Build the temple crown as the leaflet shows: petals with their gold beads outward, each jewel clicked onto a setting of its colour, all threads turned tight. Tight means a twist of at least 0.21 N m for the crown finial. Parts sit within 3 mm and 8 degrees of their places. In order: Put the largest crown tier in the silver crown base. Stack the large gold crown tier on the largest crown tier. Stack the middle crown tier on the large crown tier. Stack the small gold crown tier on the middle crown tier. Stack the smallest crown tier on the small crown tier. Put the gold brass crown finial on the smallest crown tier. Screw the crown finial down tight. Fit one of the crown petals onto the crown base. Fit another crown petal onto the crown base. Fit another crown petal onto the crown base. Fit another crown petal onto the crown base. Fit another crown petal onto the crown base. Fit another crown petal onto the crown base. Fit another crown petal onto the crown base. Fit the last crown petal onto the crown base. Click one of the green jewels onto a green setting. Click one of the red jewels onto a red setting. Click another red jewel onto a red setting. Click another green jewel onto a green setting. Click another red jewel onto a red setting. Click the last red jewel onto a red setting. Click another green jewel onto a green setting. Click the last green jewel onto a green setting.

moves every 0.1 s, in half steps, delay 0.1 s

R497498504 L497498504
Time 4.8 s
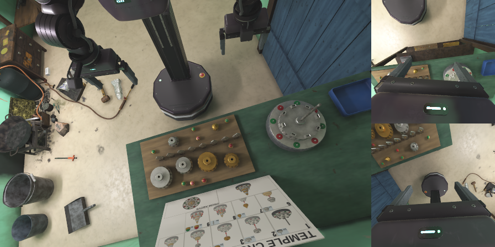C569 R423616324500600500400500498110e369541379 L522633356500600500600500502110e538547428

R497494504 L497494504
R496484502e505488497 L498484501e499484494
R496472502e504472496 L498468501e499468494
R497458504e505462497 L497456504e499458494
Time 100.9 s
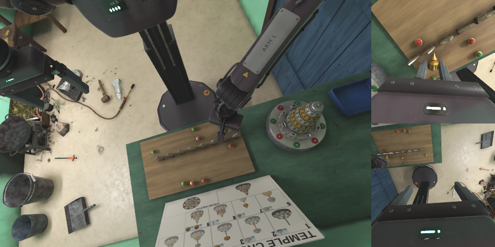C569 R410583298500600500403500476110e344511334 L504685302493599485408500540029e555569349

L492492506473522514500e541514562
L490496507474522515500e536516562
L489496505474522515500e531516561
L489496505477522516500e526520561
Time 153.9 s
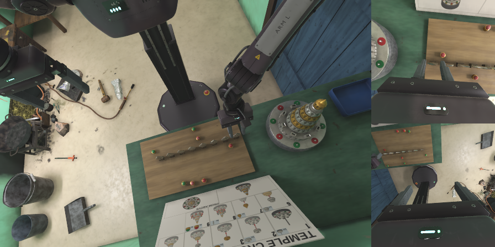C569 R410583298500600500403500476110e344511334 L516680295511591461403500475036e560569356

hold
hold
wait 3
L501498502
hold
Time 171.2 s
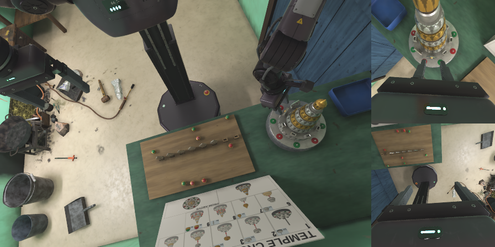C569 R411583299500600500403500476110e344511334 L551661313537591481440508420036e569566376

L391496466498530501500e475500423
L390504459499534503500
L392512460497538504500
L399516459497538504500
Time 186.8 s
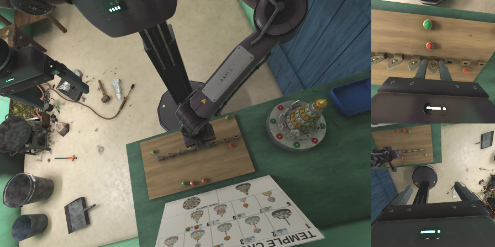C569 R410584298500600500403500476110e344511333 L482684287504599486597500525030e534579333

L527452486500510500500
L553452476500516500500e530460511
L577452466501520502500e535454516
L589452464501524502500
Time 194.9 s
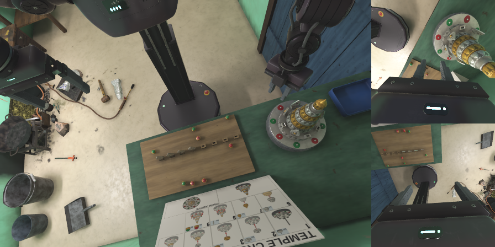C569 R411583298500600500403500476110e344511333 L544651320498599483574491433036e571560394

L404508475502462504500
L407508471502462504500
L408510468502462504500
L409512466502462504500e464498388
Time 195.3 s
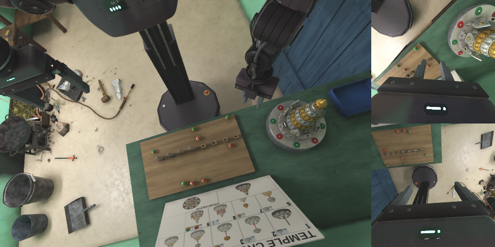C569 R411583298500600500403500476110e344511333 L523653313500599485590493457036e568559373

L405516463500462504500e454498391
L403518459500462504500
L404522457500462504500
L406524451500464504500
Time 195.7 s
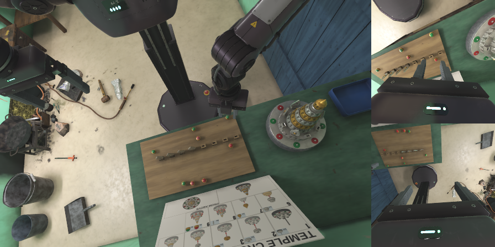C569 R410584298500600500403500476110e344511334 L502657304502599486599496484036e556561349

L408528450499468503500
L410534451499472503500e417530425
L417542450499474503500e414532436
L423550449499474503500e416540449
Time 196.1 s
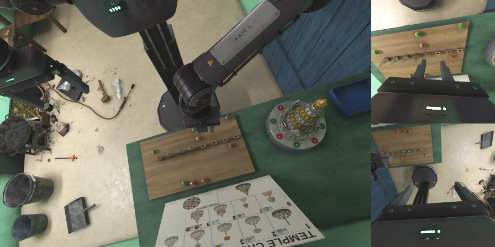C569 R410583298500600500403500476110e344511334 L482665293503599487600498508036e538568332

L438556457499478503500e426544464
L463554472499484503500
L484544486498488501500
L496530497498494501500
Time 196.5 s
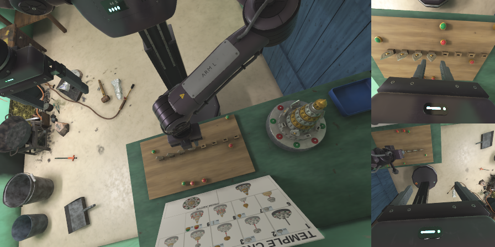C569 R410584298500600500403500476110e344511334 L470677284504599487597499523036e525576327

L503516501
L504506503498500501500
hold
hold
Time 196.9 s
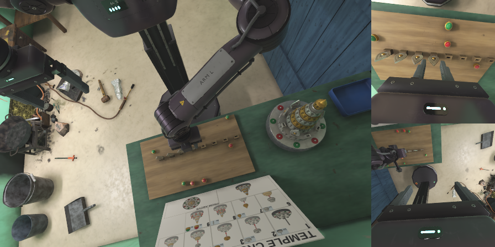C569 R410583298500600500403500476110e344511334 L470680284504599487597500525036e525578327

hold
hold
L505498502
hold
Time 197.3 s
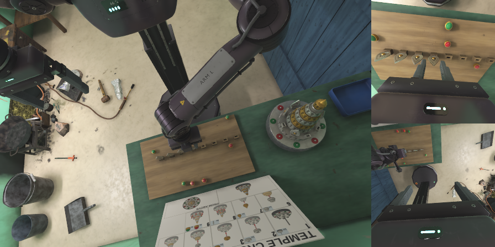C569 R410584298500600500403500476110e344511334 L471680284504599487597500525036e525578327

hold
hold
L502514504
L502530504
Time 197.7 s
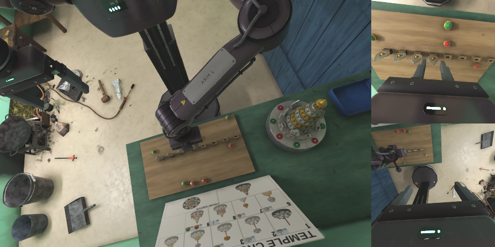C569 R410583298500600500403500476110e344511334 L471681284504599487597500525036e525578327

L502532504
L501524502
L503512501
hold
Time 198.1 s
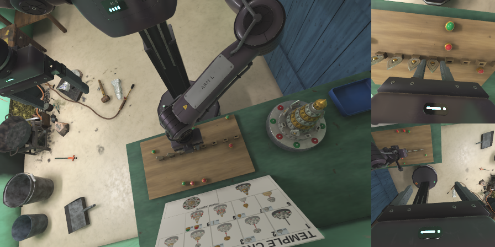C569 R410584298500600500403500476110e344511334 L471687284504599487597500525036e523581328

hold
L502498504500500500464
hold
hold
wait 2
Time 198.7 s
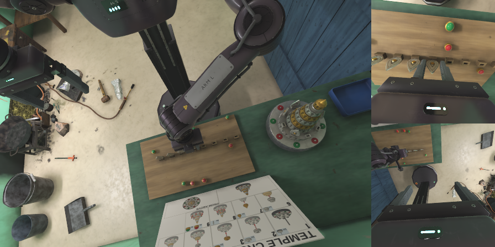C569 R410584298500600500403500476110e344511334 L471687284503599487597500525031e524581328

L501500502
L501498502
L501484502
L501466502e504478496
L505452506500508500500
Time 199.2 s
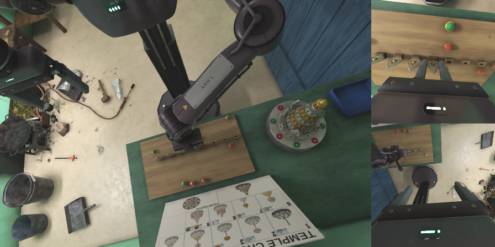C569 R410584298500600500403500476110e344511334 L471685284504599487597500525030e524579327

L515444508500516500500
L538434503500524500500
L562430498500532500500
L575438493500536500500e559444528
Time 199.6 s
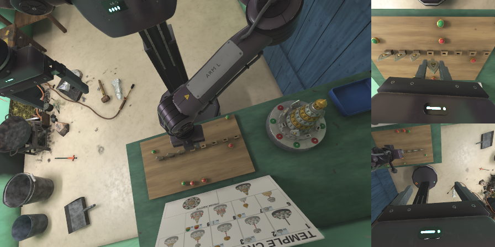C569 R410584298500600500403500476110e344511334 L477672284502599486599500511031e534570331

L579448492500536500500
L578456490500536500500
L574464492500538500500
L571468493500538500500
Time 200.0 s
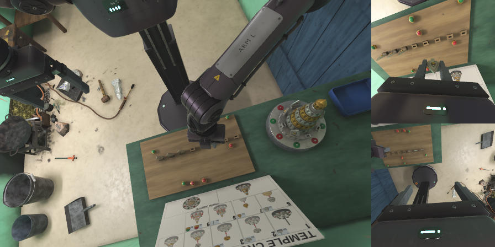C569 R410583298500600500403500476110e344511334 L494661282497599486598500483031e546561339

L568472493502536499500
L566474493502536499500
L563478495500536500500e522476525
L561480496500536500500
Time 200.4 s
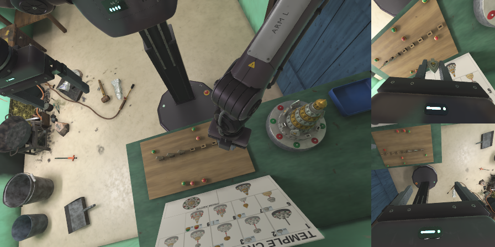C569 R410584298500600500403500476110e344511334 L508655280494599488590500456030e552556345

L559480497500536500500
L560482499500536500500
L558484500499538498500
L556484501499538498500
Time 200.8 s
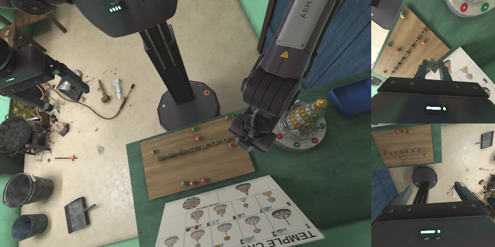C569 R410583298500600500403500476110e344511334 L522651279490599490574500433030e556553350

L556484501500536500500
L556486501500536500500
L557488502499536498500
L557488502499536498500
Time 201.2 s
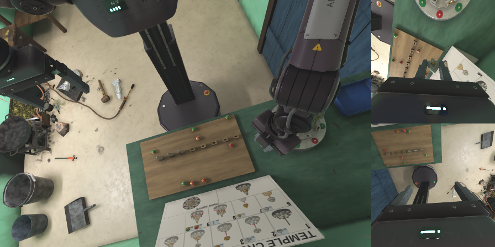C569 R410583298500600500403500476110e344511334 L534648279488599493552500415030e557550352

L558488504500536500500
L557490507500538500500e497504495
L560490508500538500500e500514496
L561494510500536500500e495510491
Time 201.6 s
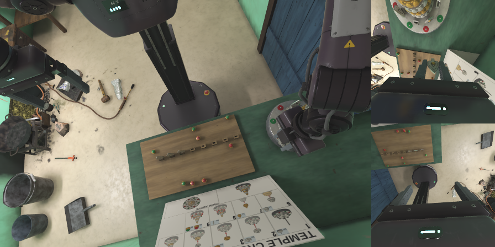C569 R410583298500600500403500476110e344511334 L547646279486599496526500404030e557551353

L564496510500536500500
L567494513499538498500
L566496516499538498500e489508483
L569504521499536498500
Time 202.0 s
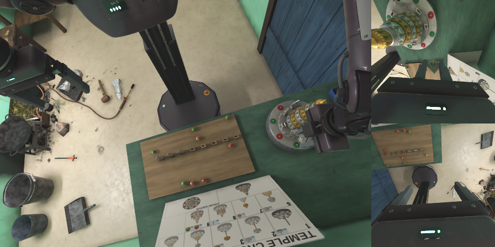C569 R411583298500600500403500476110e344511334 L562645281486599500498500400030e556551351

L573510526500536500500
L574520532500538500500e486526478
L569530539499538498500e490538485
Re504500496 L556552548499536498500e499546494
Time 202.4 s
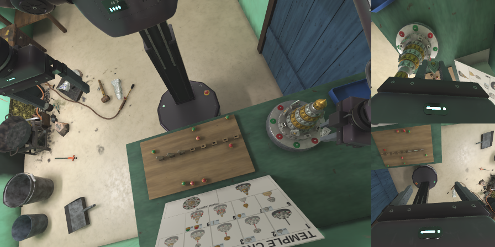C569 R411583298500600500403500476110e343510333 L579649287486599504471500404030e555556348

L540566552499534498500e505548502
Re506506499 L516566541500528500500e502546504
L500552527500522500500e497536499
L492538515499514498500
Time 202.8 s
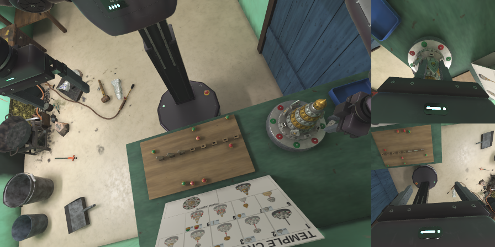C569 R411584298500600500403500476110e343511334 L586663296487599507449500414030e557565350

L494516505499506498500
L495508503
hold
hold
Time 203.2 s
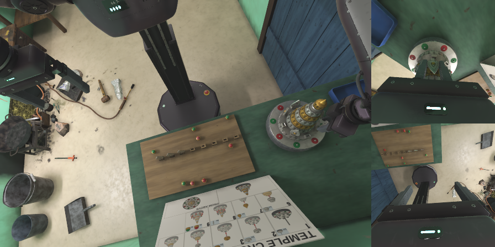C569 R411583298500600500403500476110e344511333 L585667297489599508445500416030e556566350

L497496504
hold
hold
L494496505
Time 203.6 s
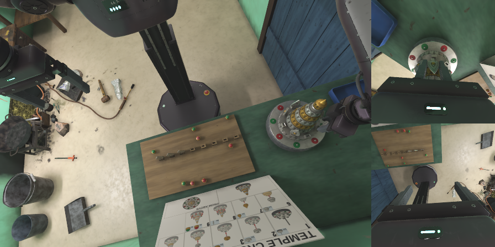C569 R411583298500600500403500476110e344511333 L586667297489599507445500416030e557566350

L491496505
hold
hold
hold
L496498502496498504500
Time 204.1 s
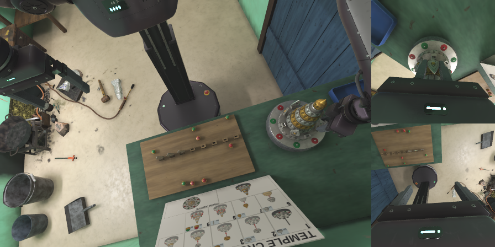C569 R411583298500600500403500476110e344511333 L585667297489599507445500416030e557566351

L496500502490498507500
L496504502487498509500
L497506504487498509500
L497508504492498506500
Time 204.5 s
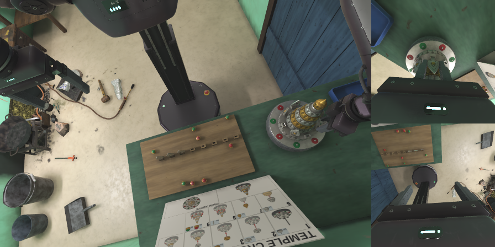C569 R411583298500600500403500476110e344511333 L585668296483599500447491416030e560566356

L496512502
L496514500
L496516502
L496508502
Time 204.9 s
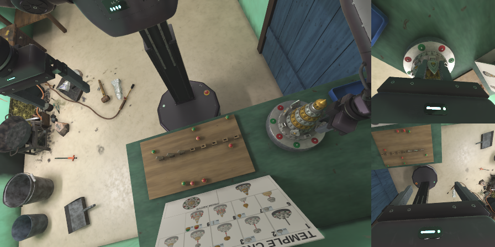C569 R411583298500600500403500476110e344511333 L585671296481598498447488416030e560569355

hold
hold
hold
L497500504500500500510
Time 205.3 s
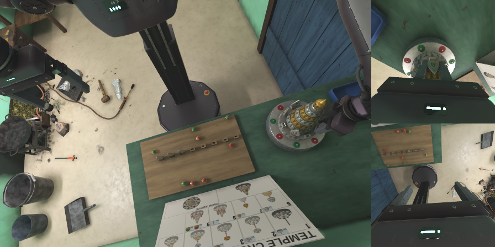C569 R411583298500600500403500476110e344511333 L585672296481598498447488416030e560569355

L497500504500500500506
hold
hold
hold
hold
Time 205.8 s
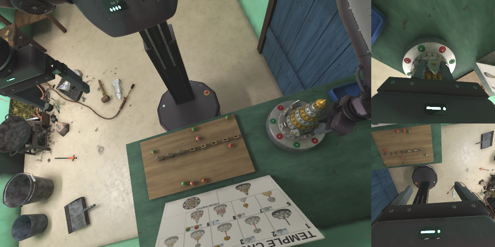C569 R411583298500600500403500476110e344511333 L585672296481598498447488416036e560569355

L496492502
L504476498
L508458494
L506442486499502498500
L495434478500506496500
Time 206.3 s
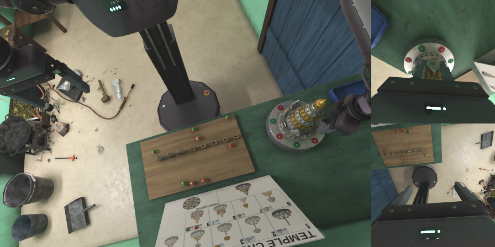C569 R411583298500600500403500476110e344511333 L586666295481598498447488416036e559565354

L468436467498508492500
L438444457496510493500
L418456458496512493500
L407468462495512491500
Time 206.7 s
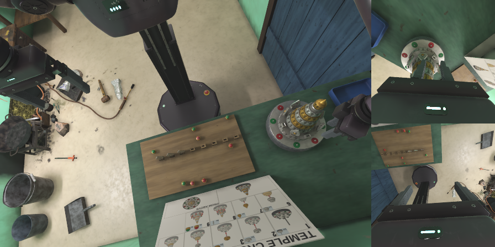C569 R411583298500600500403500476110e344511333 L578654287486599497441489420036e560558355

L402480466495512491500
L402486471495514491500
L400492475495516489500
L397494478493516490500e486488480
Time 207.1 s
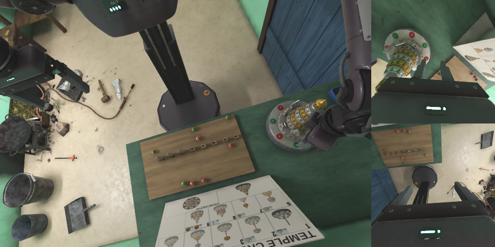C569 R411583298500600500403500476110e344511333 L557650279493600495433491427036e559556353

L397498483493516490500
L396500485492518488500
L396504490490518489500
L397508492490518489500
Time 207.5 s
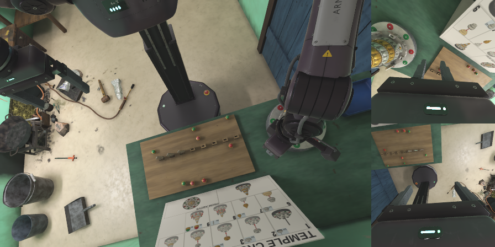C569 R410583298500600500403500476110e344511334 L535650275500599489423493437036e555554348

L399510495490520489500
L397512496490520489500
L396514499488518490500e459504458
L398516502488518490500e453506456
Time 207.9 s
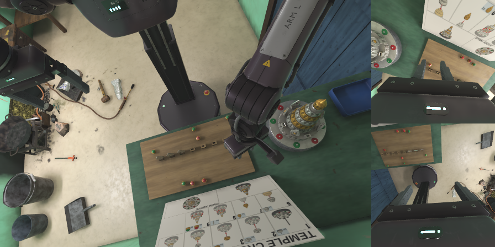C569 R410583298500600500403500476110e344511333 L512653273506598481414496449036e547555340

L400518506489516492500e449508456
L399522509490516494500
L401526512490516494500
L403530516490514494500
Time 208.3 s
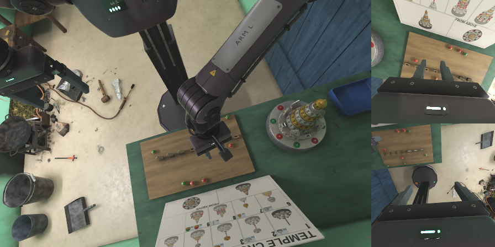C569 R410583298500600500403500476110e344511334 L490657274509596472408497461036e536558331

L405534517490512494500
L409542519491512496500
L417552522492512497500
L428558521492510497500e429538480
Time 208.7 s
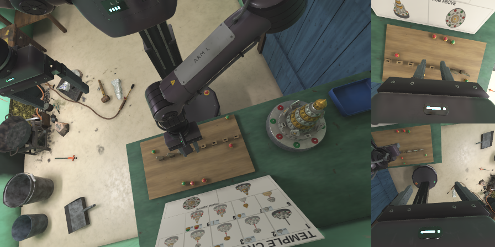C569 R410584298500600500403500476110e344511334 L469666277510593465405499470036e521566324

L450554516494508496500e444532486
L474548511495506498500
L493534508
L500520504
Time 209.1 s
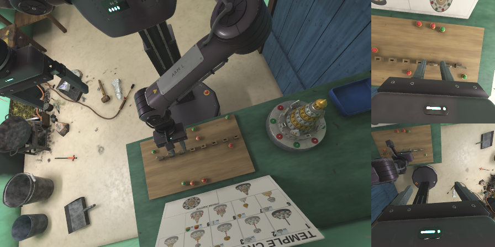C569 R410584298500600500403500476110e344511333 L459678280510591461403500475036e512572322

L501508502
hold
hold
hold
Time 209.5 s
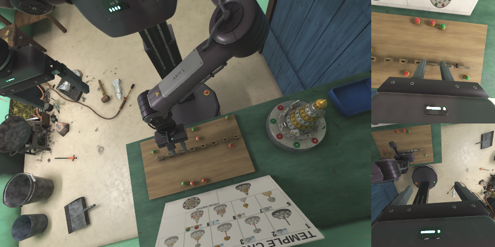C569 R410584298500600500403500476110e344511333 L459680280510591461403500475036e512573322

hold
L504500503
L506500504
hold
